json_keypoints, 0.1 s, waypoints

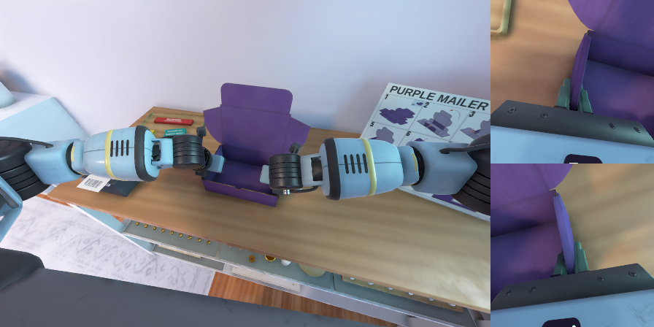R 537 -60 23, 52 -7 -85, -14 -99 0, 9. L 570 168 27, 54 -7 -84, -12 -99 0, 10. Base. Head 8 48. Camera 201 10 473, 66 9 -74, 13 -99 0
{"right": {"points": [475.3, -51.5, 125.9, 539.4, -45.3, 23.6, 535.3, -74.3, 23.4]}, "left": {"points": [505.8, 176.1, 127.9, 568.4, 153.4, 26.9, 571.9, 182.7, 26.8]}, "base": [0.0, 0.0, 0.000], "head": [0.132, 0.839]}

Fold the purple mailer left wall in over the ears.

{"right": {"points": [474.2, -51.2, 109.4, 539.1, -46.0, 7.6, 535.4, -73.6, 7.6]}, "left": {"points": [508.1, 175.1, 111.4, 569.0, 153.3, 9.4, 572.1, 180.8, 9.1]}, "base": [-0.5, 0.4, 0.000]}
